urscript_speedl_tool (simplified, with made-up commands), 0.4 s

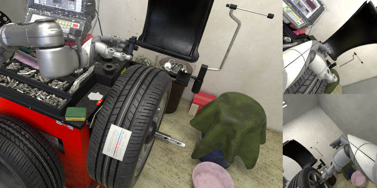R 248 535 73, -23 2 97, 93 -30 23, 104, tips 9 -10 133, 25 112 135, 7 113 135, -11 113 131. L -10 360 619, 96 15 24, 26 -13 -96, 86, tips 10 1 134, 25 -102 135, 6 -102 135, -11 -102 131. Camera 1428, 8 66 75, 99 -12 0

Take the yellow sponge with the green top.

right: speedl(in_tool([0.000, 0.000, 0.000, 0.00, 0.00, 0.00]), a=5)
right: rq_move(0)
right: set_thumb([0.000, 0.000, 0.000])
right: set_index([0.000, 0.000, 0.000])
right: set_middle([0.000, 0.000, 0.000])
right: set_ring([0.000, 0.000, 0.000])
left: speedl(in_tool([-0.168, -0.073, -0.083, 0.01, -0.66, 0.23]), a=5)
left: rq_move(57)
left: set_thumb([0.001, -0.011, 0.000])
left: set_index([0.000, 0.003, 0.000])
left: set_middle([0.000, 0.004, 0.000])
left: set_ring([0.000, 0.000, 0.000])
